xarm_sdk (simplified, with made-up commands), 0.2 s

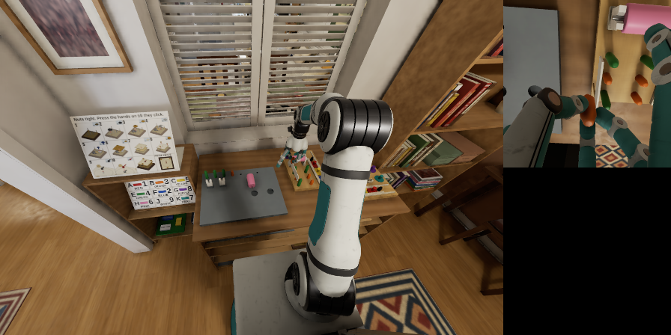R 613 -111 186, -2 -1 -100, -76 -65 2, 11, tips 0 -12 145, 90 -29 145, 9 12 146, -8 12 146, -89 -29 145. Base. Head -8 48. Camera 34 199 809, 65 -11 -75, -14 -99 2
arm.set_servo_cartesian([613.0, -111.5, 186.2, 179.0, 0.3, -49.6])
arm.set_gripper_position(60)
arm.move_thumb(0.0, -11.7, 144.8)
arm.move_index(89.8, -29.2, 144.6)
arm.move_middle(8.6, 12.1, 145.6)
arm.move_ring(-8.1, 11.8, 145.9)
arm.move_little(-89.4, -28.8, 145.4)
base.move(0.0, 0.0, 0.0)
head.move(-8.1, 48.0)

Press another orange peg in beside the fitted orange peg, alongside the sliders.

arm.set_servo_cartesian([600.1, -166.0, 186.0, 178.7, 0.2, -49.6])
arm.set_gripper_position(139)
arm.move_thumb(0.0, 21.5, 114.8)
arm.move_index(89.7, -29.2, 144.6)
arm.move_middle(-11.6, -16.7, 117.7)
arm.move_ring(12.7, -17.0, 116.1)
arm.move_little(-89.4, -28.7, 145.5)
base.move(0.0, -0.1, 0.0)
